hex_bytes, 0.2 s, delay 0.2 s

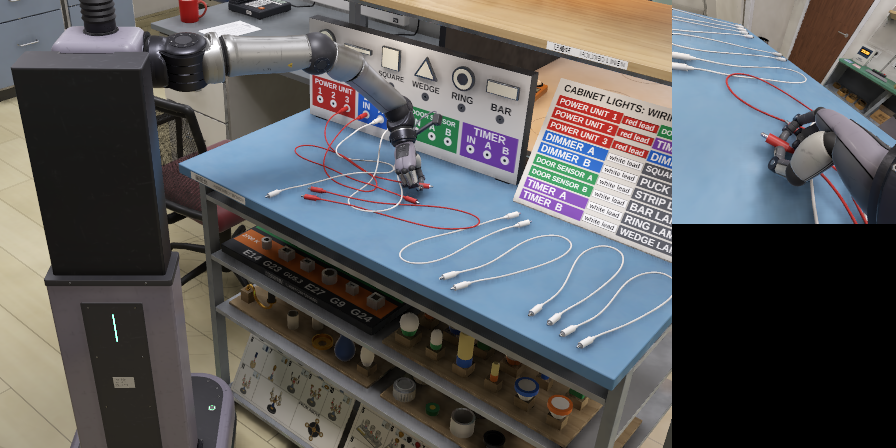R 213 932 1685, 43 89 -15, -32 -1 -95, 1, tips 14 29 90, 17 48 92, 5 37 57, -9 34 51. Base. Camera 1796, 1 52 85, 100 -1 0

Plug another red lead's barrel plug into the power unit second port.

7776AC6648B48065FEFFF8008008008008008008008007F28008067F3800800800
